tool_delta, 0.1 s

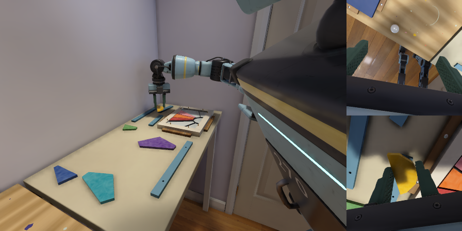R -78 269 817, -1 100 1, 98 0 20, 36. L -218 64 5, 0 100 0, 9 0 100, 110. Base. Camera 336, 0 37 93, 100 1 0

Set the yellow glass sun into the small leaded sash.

R483521500500499464494 L500500500 B500500500
